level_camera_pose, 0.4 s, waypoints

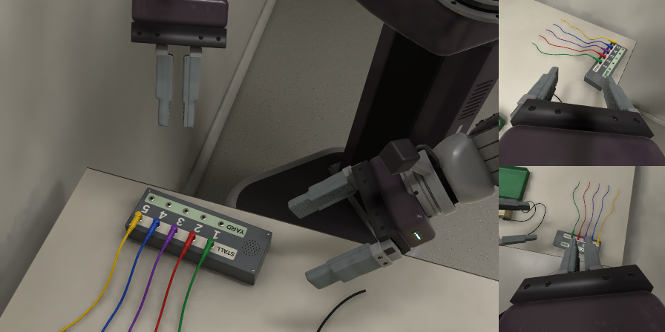R -58 453 392, -3 75 -66, -100 -9 -5, 15. L 93 538 289, -81 55 -18, -14 12 98, 84. Camera 1460, 4 81 58, 100 -5 0
R485613348497575434400491495015 L523635322419555482486512598084

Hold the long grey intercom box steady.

R495639333481578440404499529015 L513644328433572517528504596084
